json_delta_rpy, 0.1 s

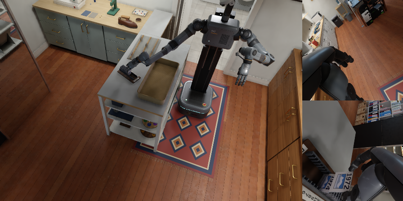R 505 -746 118, -32 -50 -80, 86 -51 -3, 29, tips 16 14 124, 26 76 125, 6 44 70, -13 41 63. L 570 208 380, 0 0 -100, -100 0 0, 96, tips 17 13 122, 29 -106 123, 6 -107 125, -18 -107 121. Base. Camera 1910 -186 1583, -59 -13 -79, -29 96 6

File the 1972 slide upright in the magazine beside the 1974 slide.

{"right": {"position": {"x": 0.1, "y": -0.2, "z": -5.8}, "grip": 0.15}}
